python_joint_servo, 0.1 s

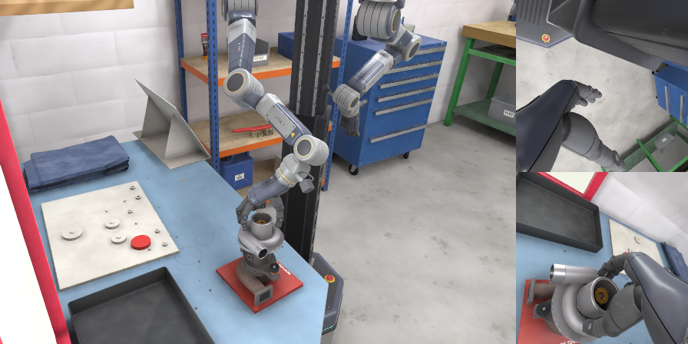R joints -27 54 -53 29 9 -93 121, 531 23 201, 1 -2 -100, 41 -91 2, 73, tips 15 2 124, 24 90 126, 6 90 126, -10 41 60, -21 39 55. L joints -17 -63 -17 120 0 -103 0, -147 186 268, -91 39 -14, -2 29 96, 96, tips 15 12 123, 21 -106 124, 4 -106 125, -13 -107 122, -28 -104 102. Torso joints 794. Base. Camera 1377 268 869, -83 -25 -50, -31 95 3
right.servo_j([-0.480, 0.943, -0.924, 0.514, 0.156, -1.628, 2.115])
right.gripper.move(0.073)
right.move_thumb(0.015, 0.002, 0.124)
right.move_index(0.024, 0.090, 0.126)
right.move_middle(0.006, 0.090, 0.126)
right.move_ring(-0.010, 0.041, 0.060)
right.move_little(-0.021, 0.039, 0.055)
left.servo_j([-0.300, -1.091, -0.299, 2.090, -0.007, -1.798, 0.005])
left.gripper.move(0.096)
left.move_thumb(0.015, 0.012, 0.123)
left.move_index(0.021, -0.106, 0.124)
left.move_middle(0.004, -0.106, 0.125)
left.move_ring(-0.013, -0.107, 0.122)
left.move_little(-0.028, -0.104, 0.102)
torso.move(0.794)
base.move(0.000, 0.000, 0.000)

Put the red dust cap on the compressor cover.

right.servo_j([-0.471, 0.941, -0.925, 0.535, 0.153, -1.643, 2.113])
right.gripper.move(0.072)
right.move_index(0.024, 0.091, 0.126)
right.move_ring(-0.010, 0.040, 0.066)
right.move_little(-0.021, 0.040, 0.057)
